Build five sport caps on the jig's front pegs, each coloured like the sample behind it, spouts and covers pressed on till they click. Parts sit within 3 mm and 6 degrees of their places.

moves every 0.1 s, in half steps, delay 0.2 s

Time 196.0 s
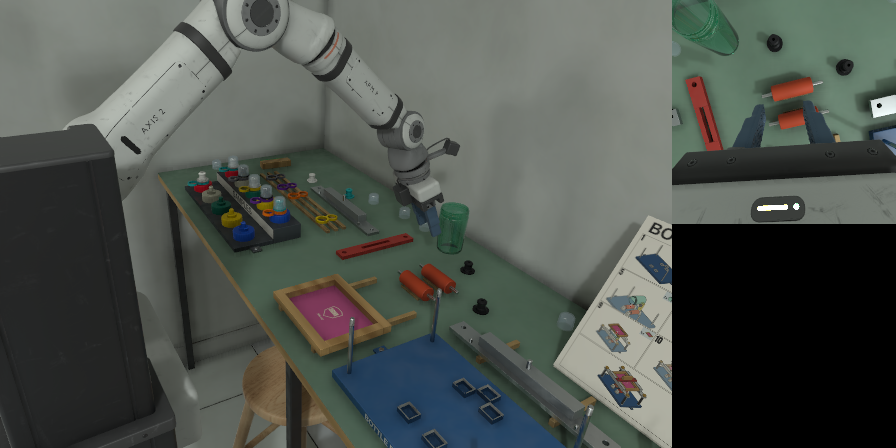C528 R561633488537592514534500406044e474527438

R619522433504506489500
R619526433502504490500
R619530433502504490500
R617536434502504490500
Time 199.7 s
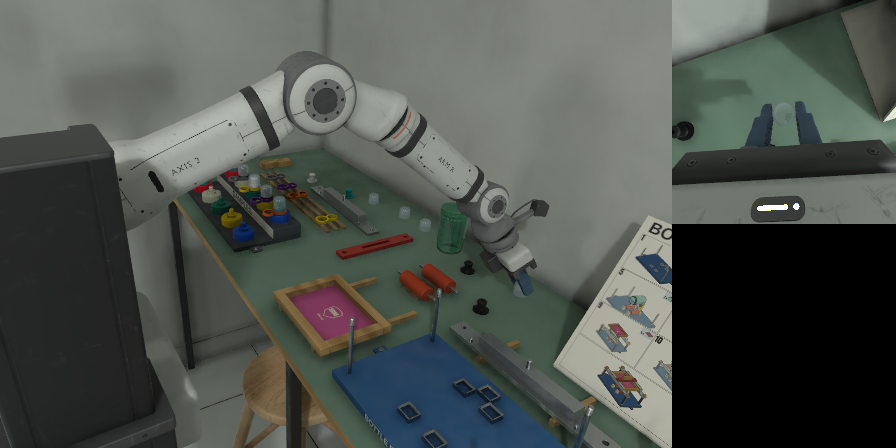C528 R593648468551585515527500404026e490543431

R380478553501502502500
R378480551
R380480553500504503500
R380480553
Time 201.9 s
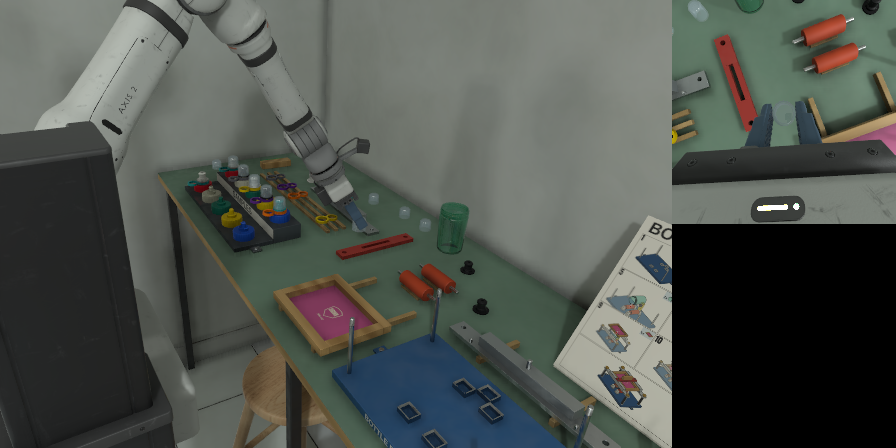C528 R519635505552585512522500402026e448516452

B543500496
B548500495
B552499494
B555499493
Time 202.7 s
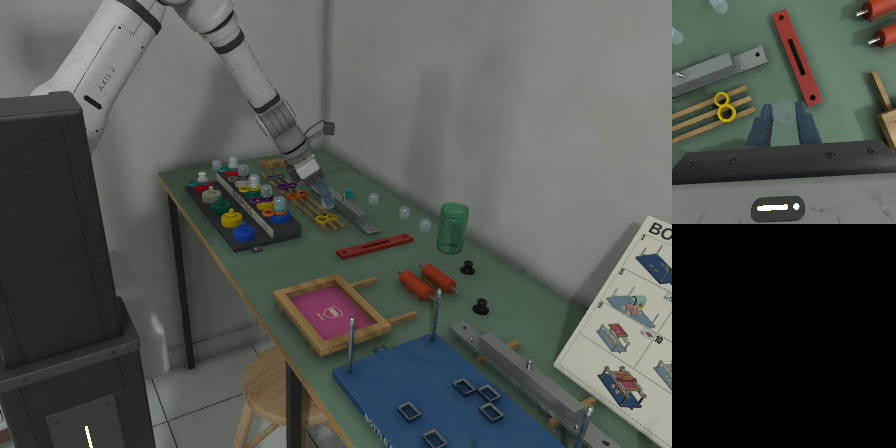C528 R500635536552585511521500402026e428516485

B554499496
B551499496
B547499497
B543499498
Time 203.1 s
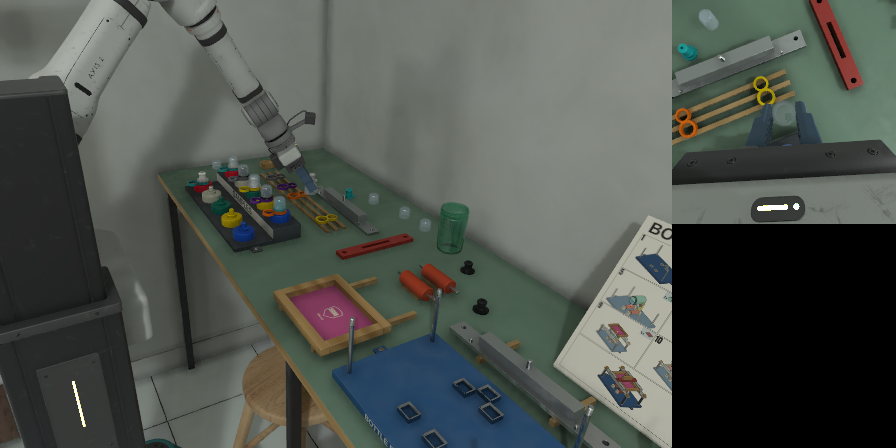C528 R490635554552585510519500402026e417516503

B537499500
B530499501
B523498502
B516498502
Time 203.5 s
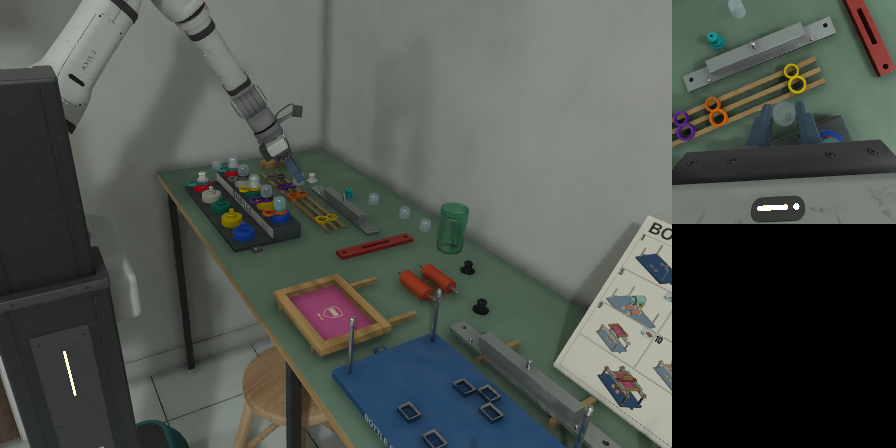C528 R482635567552585510518500402026e410516516

hold
hold
hold
hold
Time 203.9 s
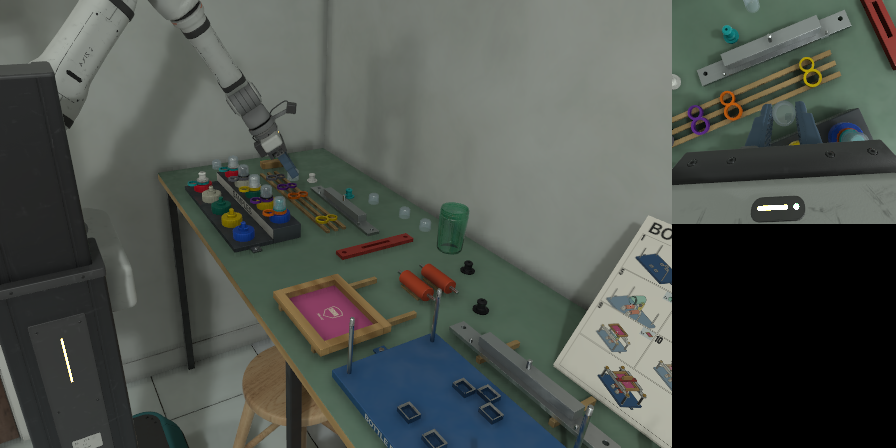C528 R480635572552585510518500402026e407516520

hold
hold
R479488510 B500500500
R451480523
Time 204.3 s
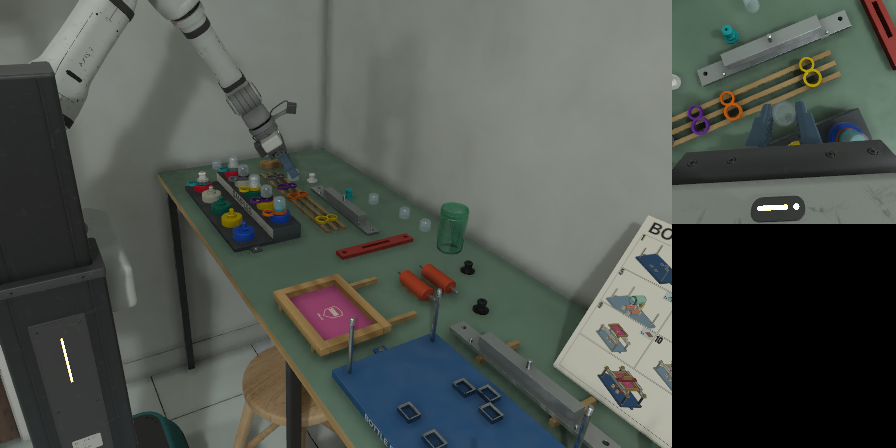C528 R480635572552585510518500402026e408516520

R418480539
R398490547
R386498555
R383504558500502500500
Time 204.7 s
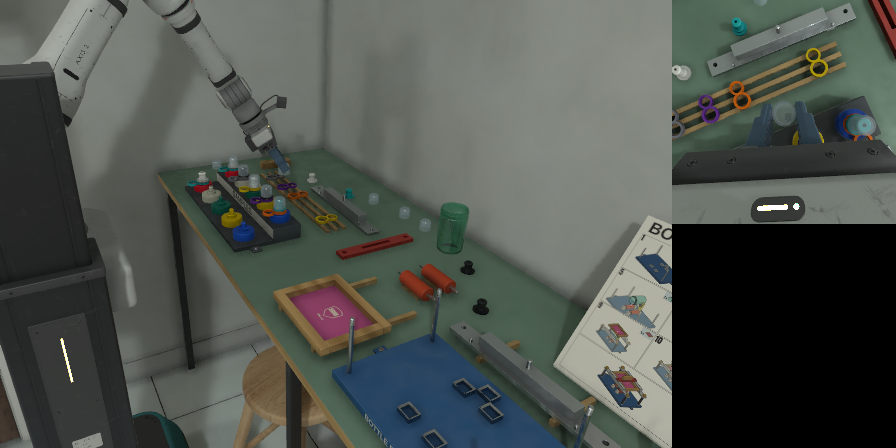C528 R468632577552585510518500402026e399513522

R383508558
R385512556
R385516556
R385520556
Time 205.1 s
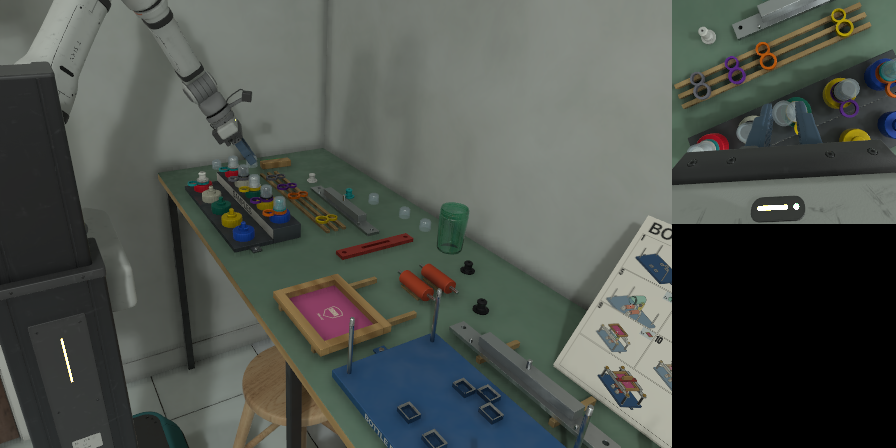C528 R445633589553584509517500402026e387513529

R388526554498502501500
R397530551
R420534539
R448534526
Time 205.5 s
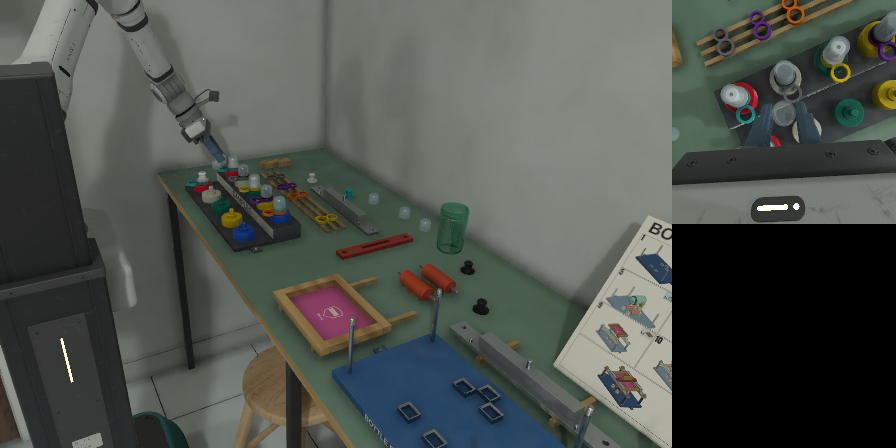C528 R421638601553585508516500401026e376518538

R475522511
hold
R500500500
hold
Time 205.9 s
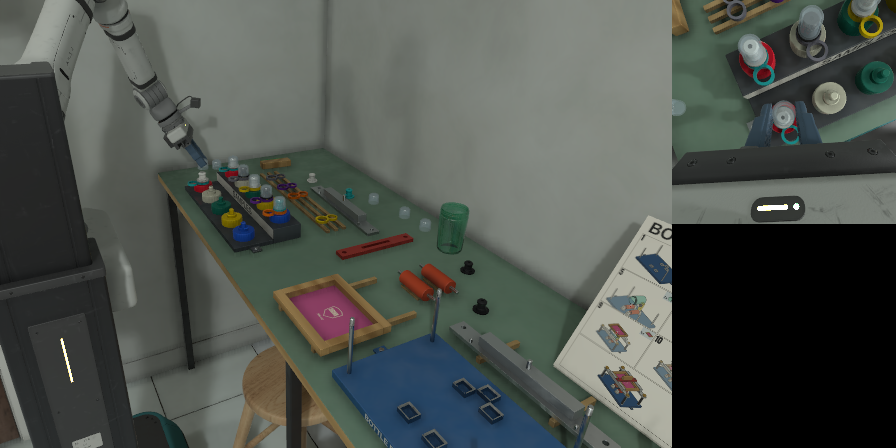C528 R412643606553585508516500401026e373522542

hold
hold
R497510503
R495522504
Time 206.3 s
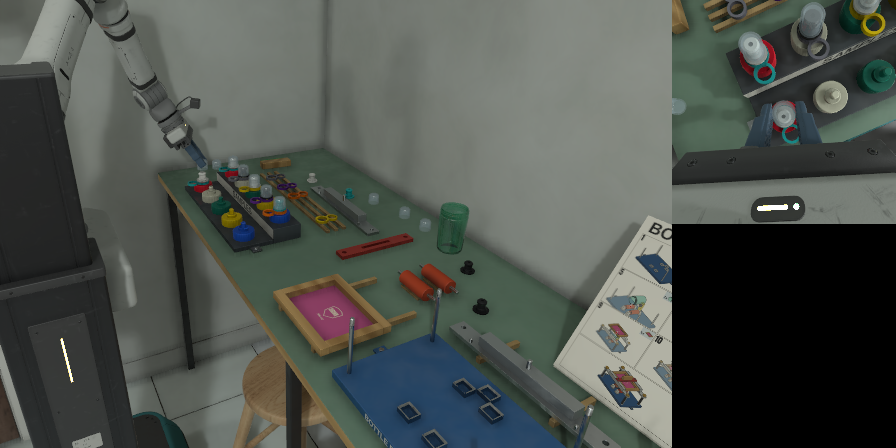C528 R412643606552585509516500401026e373522542

R495530504
R498530501
R500526500
R500524500
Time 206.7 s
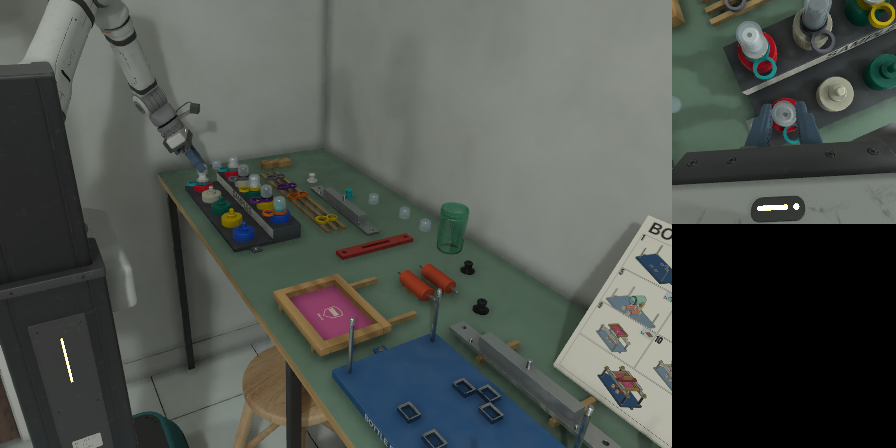C528 R411648607552585509516500401027e373525545

R500524500
R500522500501500502490
R502522499
hold
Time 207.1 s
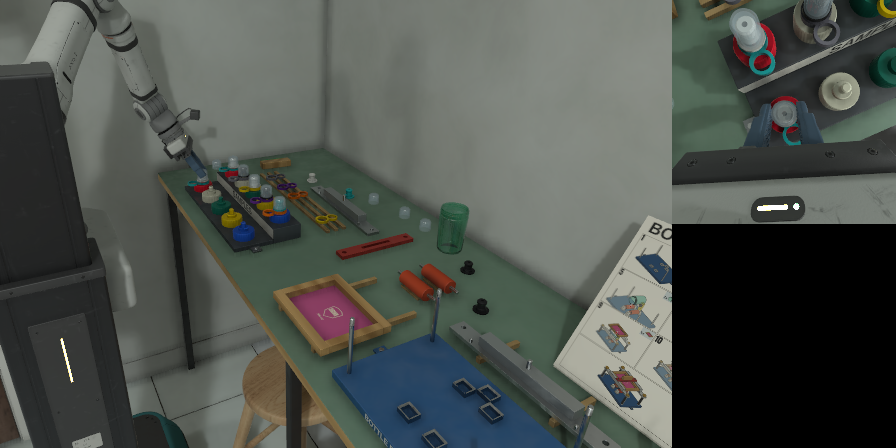C528 R411651607553584509516501401028e373527547

hold
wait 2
R502510499
R502502499498500501510
R502500499498500501509
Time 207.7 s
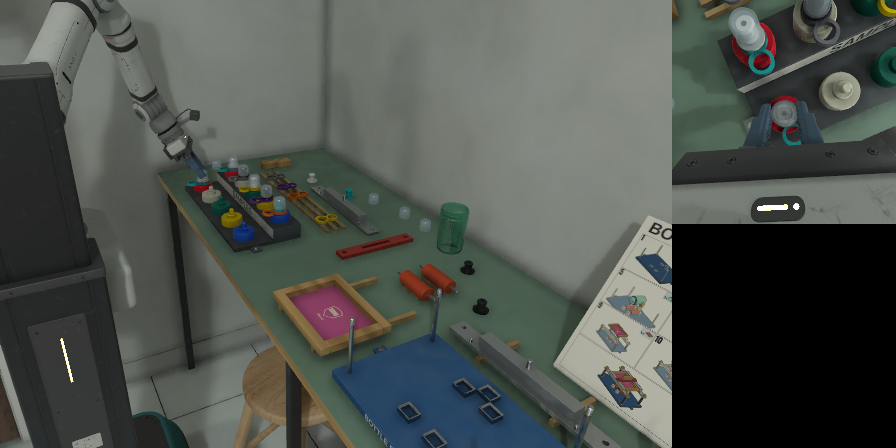C528 R411652607553584510517501401028e373527547

hold
hold
R501494502
R500474503500498503500
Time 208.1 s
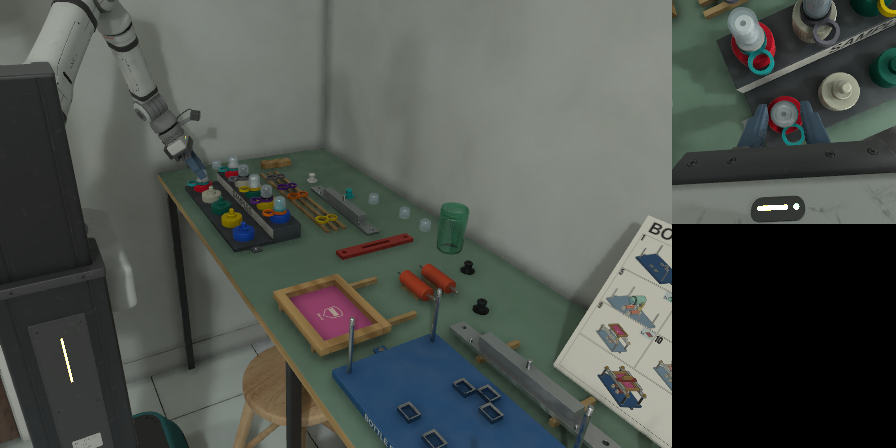C528 R411652606552585509516500401037e373527546

R504448505500496506511
R523426512498494510500
R546420526496490517500
R573436543495486522500
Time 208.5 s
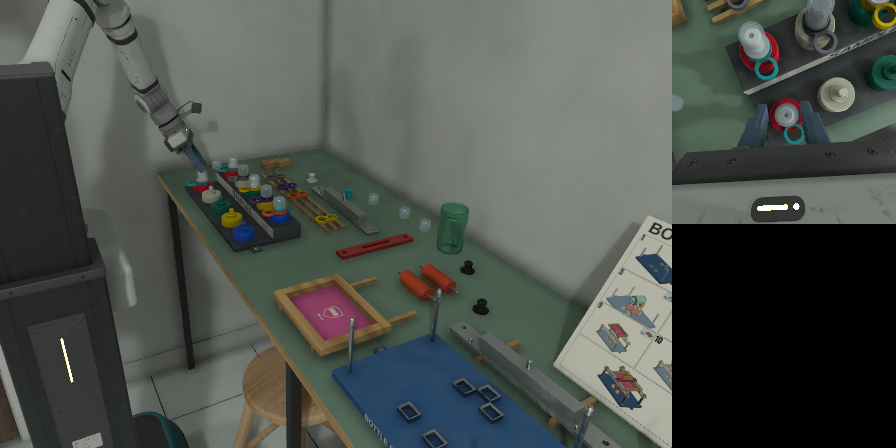C528 R413643607549587510519500402041e375521541

R591462554492484525500
R602490558491482526500
R602510560489480528500
R596524554491480526500
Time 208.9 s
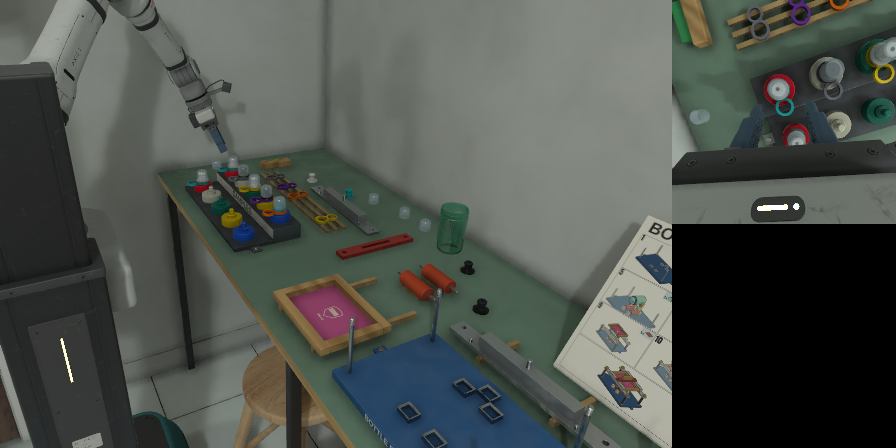C528 R430634617532594509529500404048e387523540

R588534551490482525500
R577544544490484522500
R566552541491486521500
R554560533493488516500
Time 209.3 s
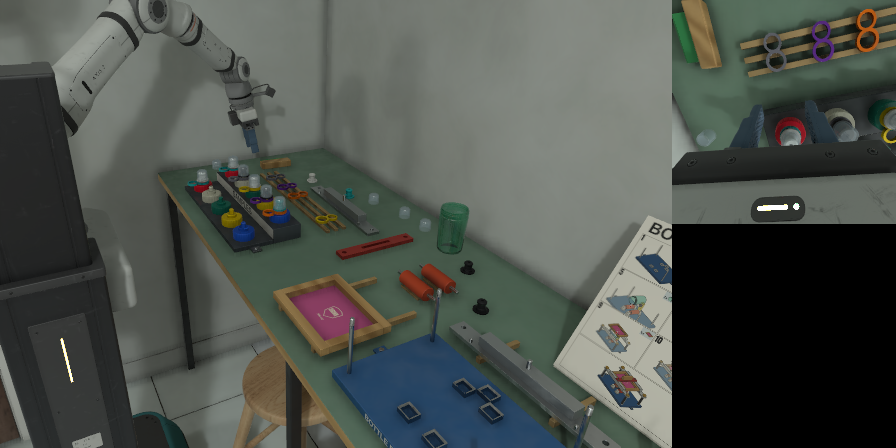C528 R448640627513599505541499409048e403541549

R546566526493490514500
R530562517495492510500
R516552510498494507500
R504528505500496503500
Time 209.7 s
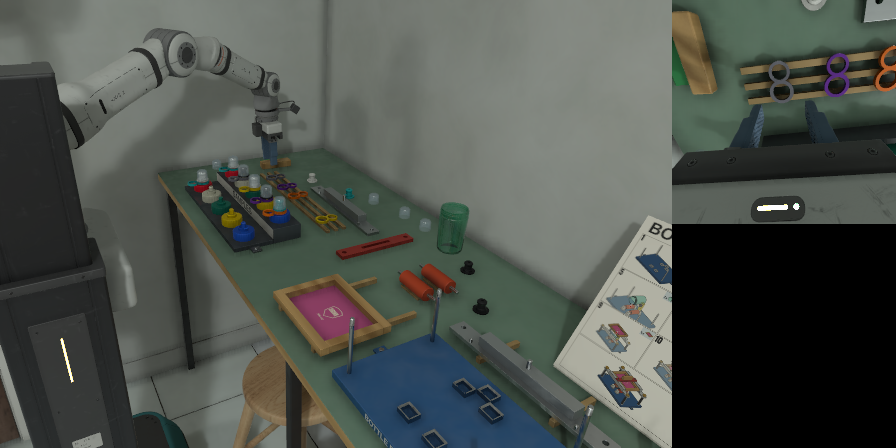C528 R457653632501600501548500412048e412565555

hold
hold
hold
R500500500
